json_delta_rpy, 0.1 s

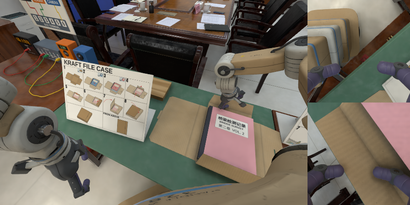R 349 -599 32, -2 -58 -81, 3 81 -58, 40, tips 0 -29 130, 0 27 130. L 258 104 159, -1 -2 -100, 100 -1 -1, 52, tips 0 34 133, 0 -34 133. Base. Head -23 49. Camera 94 -33 561, 61 -26 -75, -39 -92 0

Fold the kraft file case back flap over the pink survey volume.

{}
